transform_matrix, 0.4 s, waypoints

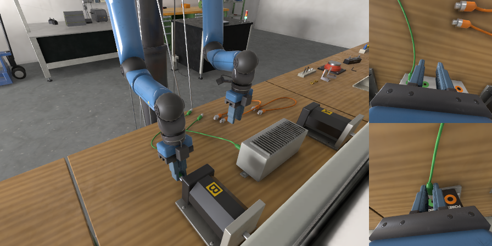R 537 -276 59, 21 0 -98, 0 100 0, 16. L 473 37 110, 1 0 -100, 0 100 0, 29. Base. Camera 866 -513 546, -64 49 -59, 59 80 2
right matrix: -0.977 -0.001 0.213 0.537 -0.002 1.000 -0.004 -0.276 -0.213 -0.004 -0.977 0.059; gripper: 0.016
left matrix: -1.000 0.001 0.007 0.473 0.001 1.000 0.004 0.037 -0.007 0.004 -1.000 0.110; gripper: 0.029
base: 0.000 0.000 0.000

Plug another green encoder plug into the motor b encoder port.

right matrix: -0.976 -0.001 0.219 0.538 -0.001 1.000 -0.003 -0.276 -0.219 -0.003 -0.976 0.059; gripper: 0.000
left matrix: -1.000 0.001 0.007 0.474 0.001 1.000 0.004 0.036 -0.007 0.004 -1.000 0.110
